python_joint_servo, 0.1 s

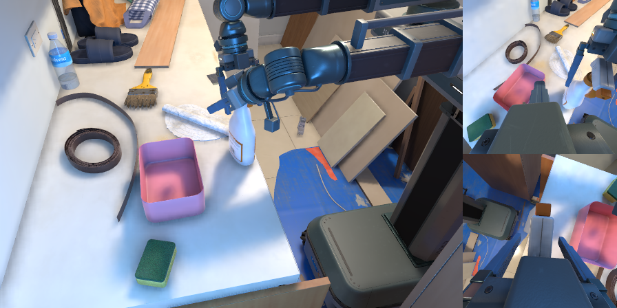R joints -7 111 111 22 -92 -96, 648 -8 1087, -9 36 -93, 97 23 0, 80. L joints 5 82 101 43 -66 -67, 738 76 1148, 45 -59 -67, -79 -61 0, 0. Torso joints 817. Camera 826 724 1610, -14 -72 -68, -98 20 0
right.servo_j([-0.122, 0.111, 0.111, 0.380, -1.614, -1.673])
right.gripper.move(0.080)
left.servo_j([0.079, 0.082, 0.101, 0.750, -1.158, -1.161])
left.gripper.move(0.000)
torso.move(0.817)

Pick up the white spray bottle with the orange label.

right.gripper.move(0.040)
